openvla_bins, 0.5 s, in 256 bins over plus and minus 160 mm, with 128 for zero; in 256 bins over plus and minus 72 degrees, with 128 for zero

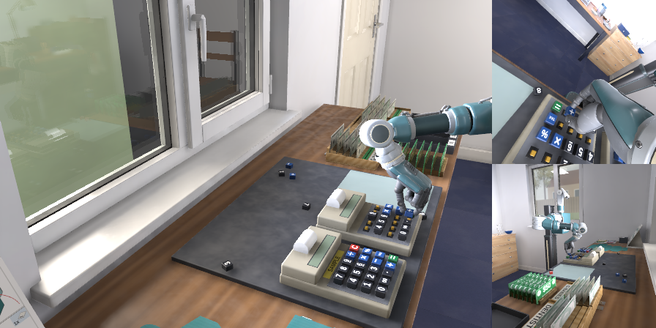R 420 117 1129, 1 91 41, 88 18 -44, 7, tips 15 30 124, 16 60 126, 7 45 62, -10 42 56, -22 42 51. Base. Camera 1413, -1 -91 -42

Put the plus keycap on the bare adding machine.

129 136 132 128 130 128 0 128 128 128 128 128 128 128 128 128 128 128 128 128 128 128 128 128 128
